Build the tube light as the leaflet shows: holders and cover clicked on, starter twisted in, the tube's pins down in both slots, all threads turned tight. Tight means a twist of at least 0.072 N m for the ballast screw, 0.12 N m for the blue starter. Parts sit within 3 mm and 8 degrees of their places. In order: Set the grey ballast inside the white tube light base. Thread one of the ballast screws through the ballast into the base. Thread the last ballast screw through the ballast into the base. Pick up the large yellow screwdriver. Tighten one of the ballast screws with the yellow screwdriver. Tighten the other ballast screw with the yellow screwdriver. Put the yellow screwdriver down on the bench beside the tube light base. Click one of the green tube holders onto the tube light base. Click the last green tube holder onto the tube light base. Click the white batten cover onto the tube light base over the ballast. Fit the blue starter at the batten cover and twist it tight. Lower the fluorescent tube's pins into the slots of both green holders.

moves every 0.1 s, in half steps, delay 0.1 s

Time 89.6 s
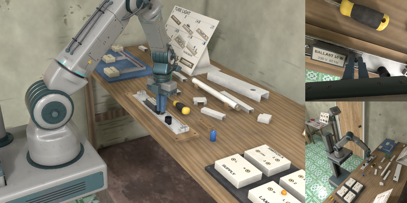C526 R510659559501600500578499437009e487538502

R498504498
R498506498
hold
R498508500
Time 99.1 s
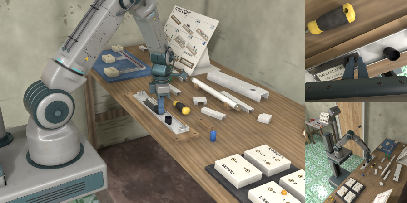C526 R510660559501600500508500400008e482536507

R502502498498606500500e466496532
R502502498498606500500
R502502498498606500500
R502502498500606498500
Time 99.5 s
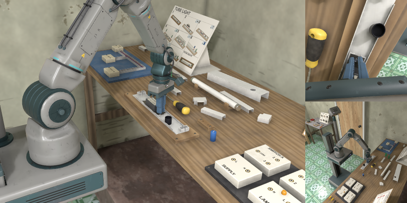C526 R510660559500600500434500425008e476535513

R502502498500606498500
R500502498498608500500
R500502498498608500500
R500502498500606500500
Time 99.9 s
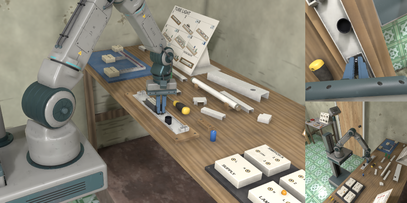C526 R510660559500600500400500494008e470535518

R500502498500606500500
R500502498500606500500e466508532
R500502498498606500500
R500502498498606500500
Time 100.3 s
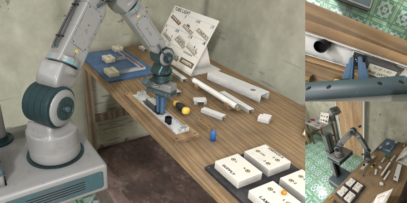C526 R510660559501600501426500567008e463536523

R500502498500606500500
R500502498500606498500
R500502498500606498500
R500502498500606500500
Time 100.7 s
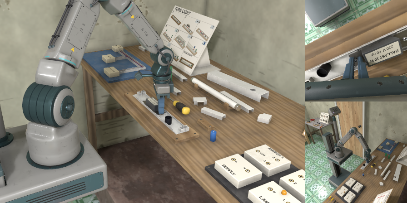C526 R510660559501600500495500600008e457538529

R500502498500606500500
R500502500500606500500e466522534
R500502500500608500500
R500502500500608500500
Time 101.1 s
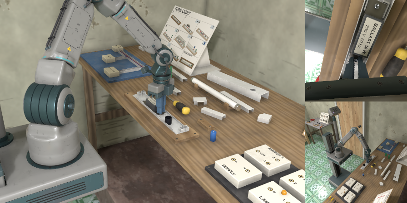C526 R510660559501600500568500573008e451541535

R500502500500606498500
R502502500500606498500
R502502500500606500500
R502502500500606500500e470532530
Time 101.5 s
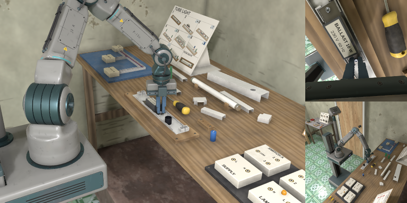C526 R510660558501600500600499502008e444546541

R502502500500606498500
R502502500500600498500
R502502500500562498500
R502502500500522500500
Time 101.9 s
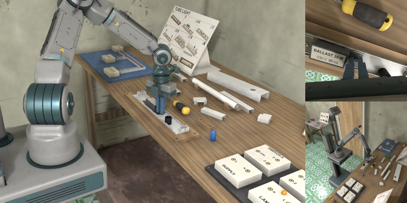C526 R510660558501600500576499435008e438552546

hold
hold
R500500500500500500500
hold
hold
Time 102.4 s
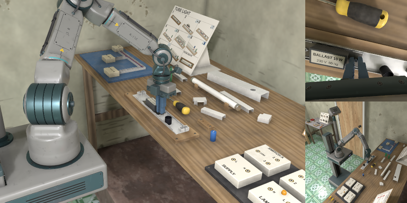C526 R510660558500600500573500431008e438553547

hold
R502500500500500500506
R502502498500492500500
R500500498500454498500
R500494500500416498500
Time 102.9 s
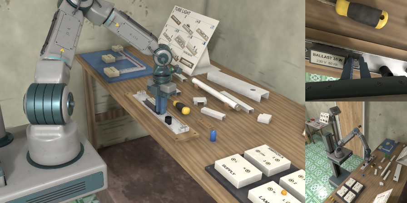C526 R510660558500600500574500433014e438553547

R500492500500396500500
R500494500500392502500
R500496500500394500500e524474474
R500496498500394500500
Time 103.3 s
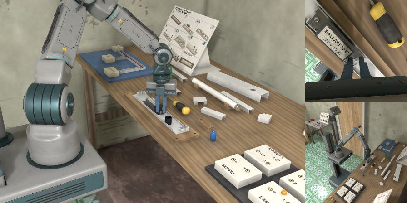C526 R510659558501600500600499497014e443546541

R498498498498394500500
R500498500498394500500
R500500500500394500500
R500500500500392502500
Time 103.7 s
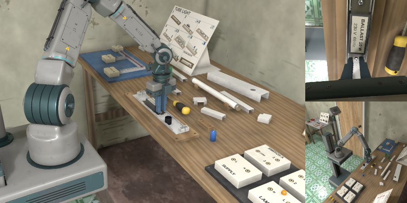C526 R510659558501600500573499569014e449541535

R500500500498392502500
R500500500498394500500
R500500500500394500500e524488476
R500500498500394502500
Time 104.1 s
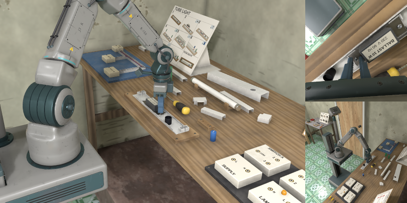C526 R510659559501600499502501600014e456538529

R500500500500394502500
R500498500500394500500
R500500498500394500500
R500500500500394500500
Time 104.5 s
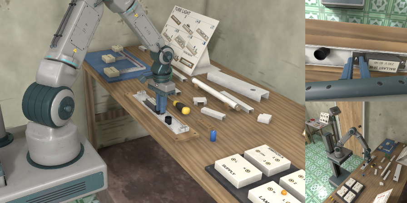C526 R510659558501600500430501571014e462536524

R500500500500394500500
R500500500500394500500
R500500498498394500500e524498480
R500500500498394500500
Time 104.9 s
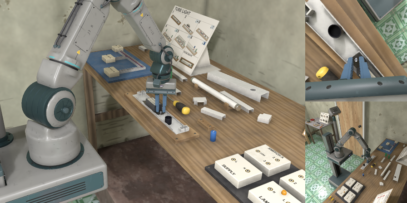C526 R510659558501600500400501500014e468535518

R500500500500394502500
R500500500500394502500
R500502498500394500500
R498502500500394500500e524502480
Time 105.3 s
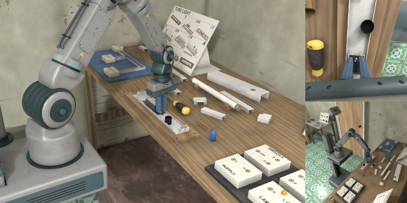C526 R510659558501600500430500429014e474535513

R500502500500394500500
R502502500500394500500
R500504498500394502500
R500504500500394502500
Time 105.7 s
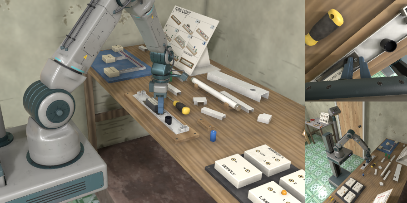C526 R510659558501600500502500400014e480535508

R500504500500394500500
R500504500500400500500e524510480
R500502500500438500500
R500500500500478500500
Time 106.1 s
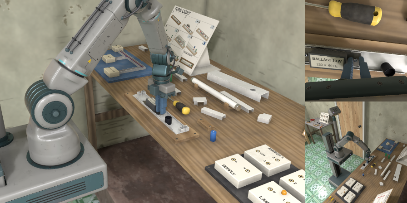C526 R510660558501600500571499430014e487538503

hold
R500500498500500500494
R500500500
hold
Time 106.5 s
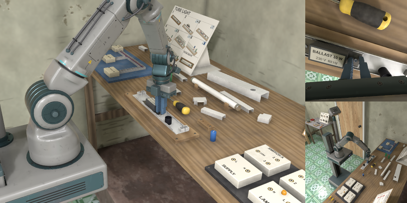C526 R510660558501600500578499437010e487538503

hold
R502500498500508500500
R502500498500544500497
R502500498500584500506
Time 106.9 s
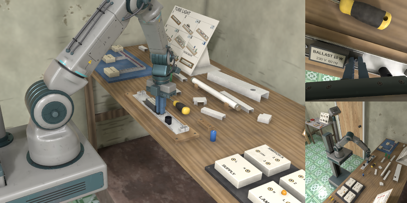C526 R510660559501600500577499436009e487538503

R502500498500604500500
R502500498500608498500
R502500498498608498500
R502500498498608500500
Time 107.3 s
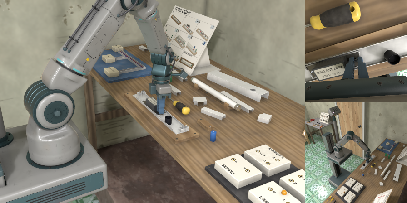C526 R510660559501600501519500402009e482536507

R502500498500610500500e466494530
R502500496500610498500
R502500496498608498500
R502500496498608500500
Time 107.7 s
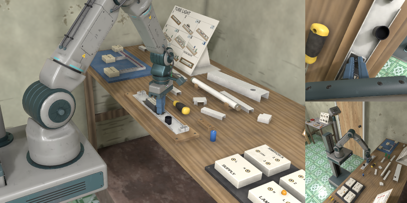C526 R510660559501600501443501418009e475535513

R502500496500608500500
R502500496500608500500
R500500496498610500500
R500500496498610500500
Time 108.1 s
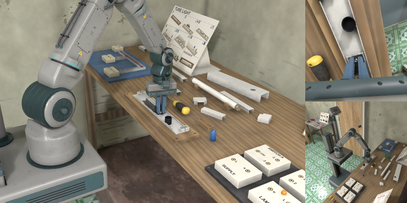C526 R510660559501600501402501483009e470535518

R500500496498608500500e464506532
R500500496500608500500
R500500496500608500500
R500500496500608500500
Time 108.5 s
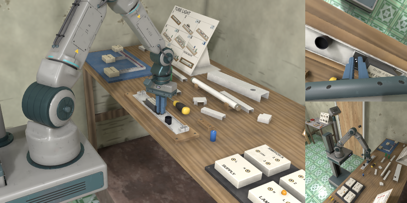C526 R510660559501600500419500559009e463536523

R500500496498608500500
R500500496498608500500
R500500496500610500500
R500498498500608500500e464516532
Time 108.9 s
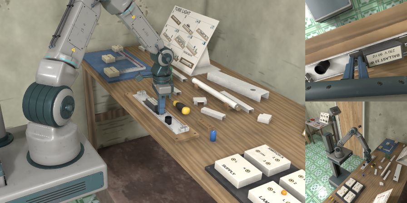C526 R510660559501600500485500599009e457538529

R500498498500608500500
R500498498500608498500
R500498498500608498500
R500498498500606500500
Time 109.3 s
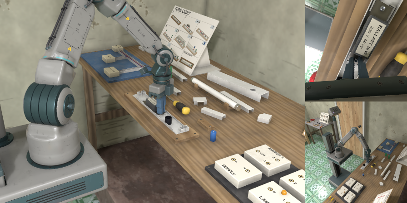C526 R510661558501600500560500580009e450542535

R500498500500606500500
R500498500500606498500e466526530
R500498500500606498500
R500498500500608498500
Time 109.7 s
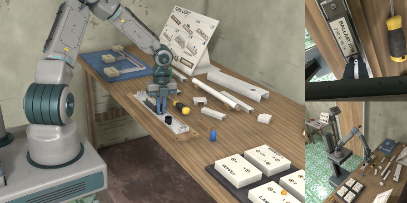C526 R510661558500600500599500513009e444547541

R502498500502608500500
R502498500502600498500e474530524
R502498500500562498500
hold
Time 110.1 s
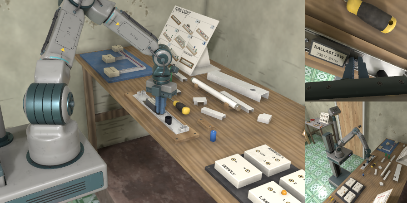C526 R510661558500600500579500439009e438552546

R502498500500502500500
R502498500500500500500
hold
hold
